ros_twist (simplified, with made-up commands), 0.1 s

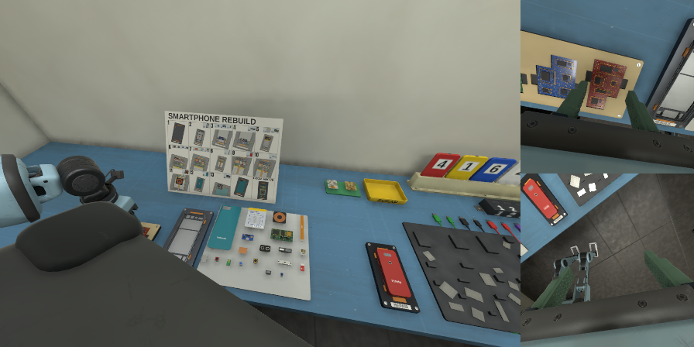R 335 -384 1141, 0 0 -100, 0 -100 0, 110. L 230 524 887, 0 0 -100, 34 -94 0, 60. Base. Head 29 43. Camera 154 40 1380, 64 35 -68, 48 -88 0

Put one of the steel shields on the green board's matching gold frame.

right_twist: {linear: {x: 0.000, y: 0.000, z: 0.000}, angular: {x: 0.00, y: 0.00, z: 0.00}}
right_gripper: {position: 0.110}
left_twist: {linear: {x: 0.000, y: 0.000, z: 0.000}, angular: {x: 0.00, y: 0.00, z: 0.00}}
left_gripper: {position: 0.060}
cmd_vel: {linear: {x: 0.008, y: -0.029}, angular: {z: -0.07}}
head: {pan: 0.00, tilt: 0.00}
